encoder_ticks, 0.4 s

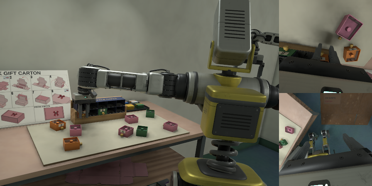R joints 148 45 -116 107 -49 96 -125, 352 -197 342, 0 0 -100, 0 -100 0, 110. L joints 79 101 -89 85 -87 81 19, 276 619 73, -1 1 -100, -58 81 1, 25. Torso joints 367. Base. Camera -832 280 490, 97 5 -23, 7 -99 9
3729,2563,725,3266,1496,3146,624,110,2943,3203,1036,3016,1055,2964,2266,25,367,0,0,2048

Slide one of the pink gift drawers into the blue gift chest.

3730,2563,725,3266,1496,3146,624,110,2961,3282,1000,3014,1069,2947,2031,25,367,0,0,2048
